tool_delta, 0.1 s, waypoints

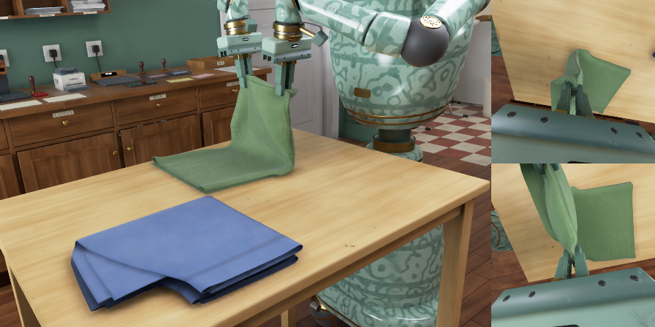R -8 205 1186, 10 99 -14, -81 0 -59, 8. L 78 206 1076, -9 99 13, -81 0 -58, 10. Base. Camera 406, -2 34 94, 100 5 0

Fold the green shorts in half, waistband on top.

R502517488500500500498 L499516488500500500496 B500500501
